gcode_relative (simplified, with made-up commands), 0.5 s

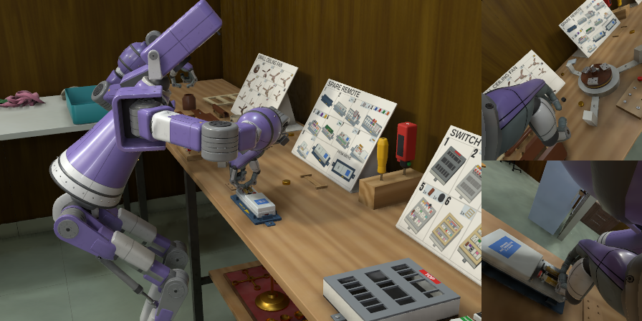R 360 -248 39, -1 0 -100, -98 -22 1, 0, tips 17 39 106, 20 50 107, 7 44 70, -10 41 62. L 199 440 202, 0 0 -100, -100 9 0, 8, tips 18 -30 106, 18 -64 108, 6 -43 74, -10 -41 66. Base. Camera 206 -1832 696, 9 94 -34, 99 -10 -3

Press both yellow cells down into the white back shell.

T1 G91 G1 X1.7 Y-2.0 Z2.2
T1 M100 (thumb) 3.8 20.4 -14.7
T1 M100 (index) 3.8 -16.8 -14.9
T1 M100 (middle) 0.0 0.0 -3.3
T1 M100 (ring) 0.0 1.5 -3.5
T2 G91 G1 X0.0 Y0.0 Z0.0 A0.0 B0.0 C0.0 S8.1
